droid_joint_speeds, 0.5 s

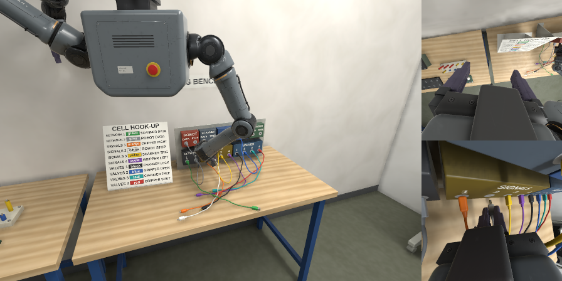R joints 2 31 -67 83 54 -46 -4, 389 -259 83, 67 -31 -68, 27 -74 62, 13. L joints 38 137 -12 135 -77 47 123, 243 438 685, 10 -1 -99, 2 -100 2, 94. Torso joints 702. Base. Camera -850 -263 714, 93 2 -38, 2 -100 0

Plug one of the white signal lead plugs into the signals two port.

[0.05, -0.06, 0.03, -0.06, -0.06, -0.01, 0.00, 1.00, 0.00, 0.00, 0.00, 0.00, 0.00, 0.00, 0.00, 0.00, 0.000, 0.000, 0.000, -0.002]
